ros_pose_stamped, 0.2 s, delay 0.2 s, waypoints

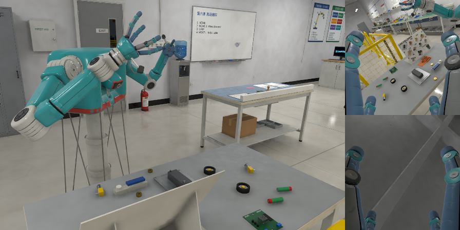R 428 -343 1503, 71 39 58, -61 76 24, 126, tips 0 -73 123, 72 0 123, 0 72 123, -72 0 123. L 357 288 1396, 23 -97 -9, -90 -25 36, 126, tips 0 73 123, 73 0 123, 0 -73 123, -73 0 123. Base. Camera 703 -1253 1498, -19 93 -30, 98 21 2
right_pose: {position: {x: 0.4277, y: -0.3429, z: 1.5025}, orientation: {x: -0.046, y: 0.454, z: 0.345, w: 0.820}}
right_gripper: {position: 0.1261}
right_thumb: {thumb_x: 0.0000, thumb_y: -0.0726, thumb_z: 0.1232}
right_index: {index_x: 0.0724, index_y: 0.0000, index_z: 0.1233}
right_middle: {middle_x: 0.0000, middle_y: 0.0725, middle_z: 0.1232}
right_ring: {ring_x: -0.0724, ring_y: 0.0000, ring_z: 0.1233}
left_pose: {position: {x: 0.3574, y: 0.2881, z: 1.3955}, orientation: {x: 0.652, y: -0.343, z: 0.445, w: 0.509}}
left_gripper: {position: 0.1261}
left_thumb: {thumb_x: 0.0000, thumb_y: 0.0727, thumb_z: 0.1231}
left_index: {index_x: 0.0728, index_y: 0.0000, index_z: 0.1231}
left_middle: {middle_x: 0.0000, middle_y: -0.0728, middle_z: 0.1231}
left_ring: {ring_x: -0.0728, ring_y: 0.0000, ring_z: 0.1231}
base: {forward: 0.0000, left: 0.0000, turn_left: 0.000}

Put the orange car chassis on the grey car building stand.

right_pose: {position: {x: 0.4976, y: -0.3792, z: 1.3746}, orientation: {x: 0.339, y: 0.575, z: 0.463, w: 0.583}}
right_thumb: {thumb_x: 0.0000, thumb_y: -0.0725, thumb_z: 0.1232}
right_middle: {middle_x: 0.0000, middle_y: 0.0723, middle_z: 0.1233}
right_ring: {ring_x: -0.0723, ring_y: 0.0000, ring_z: 0.1233}
left_pose: {position: {x: 0.3574, y: 0.2881, z: 1.3959}, orientation: {x: 0.652, y: -0.343, z: 0.445, w: 0.509}}
base: {forward: -0.0003, left: 0.0000, turn_left: -0.001}
